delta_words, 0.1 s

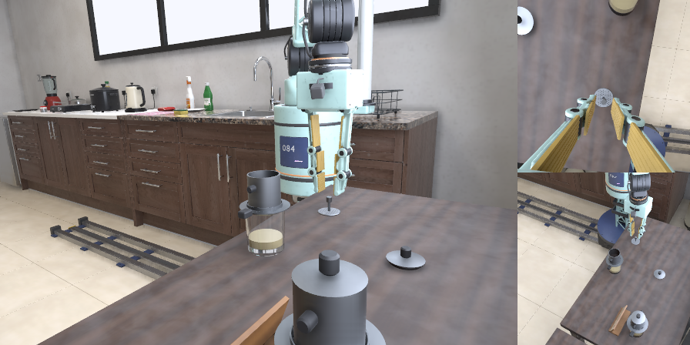R 149 217 782, 0 100 0, -80 0 60, 35. Camera 288, -1 23 97, 100 4 0

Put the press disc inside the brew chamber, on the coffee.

R down 13
